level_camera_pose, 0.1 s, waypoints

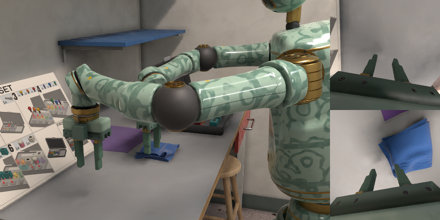R -44 419 1055, -2 100 -1, 47 1 88, 49. L -197 379 846, 0 100 -1, 95 -1 -32, 41. Base. Camera 469, 0 27 96, 100 1 0
R489605514498600499547501588049 L451595462500600499595499468041 B500500500

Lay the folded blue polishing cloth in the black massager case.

R490603515499600500565500576049 L451595462500600499595500468041 B500499500
